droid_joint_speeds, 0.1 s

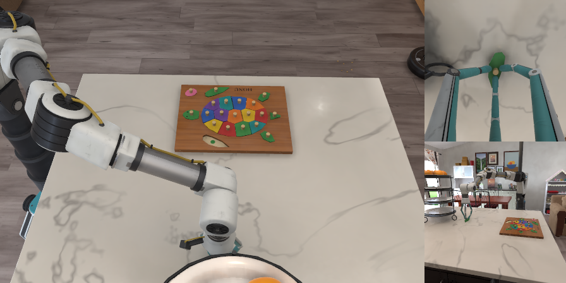R joints 77 128 -113 62 115 -64 -82, -190 -873 27, 0 0 -100, 99 15 0, 21, tips 0 -16 199, 15 9 199, -14 8 200. Torso joints 450. Base. Camera -501 -992 1013, 55 24 -80, 39 -92 0

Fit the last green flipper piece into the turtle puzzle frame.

[0.02, -0.01, -0.01, -0.02, 0.00, 0.00, -0.01, 0.93, 0.000, 0.000, 0.000, 0.000, 0.000, 0.000, 0.000, 0.000, 0.000, 0.000, 0.000, 0.000, 0.00]
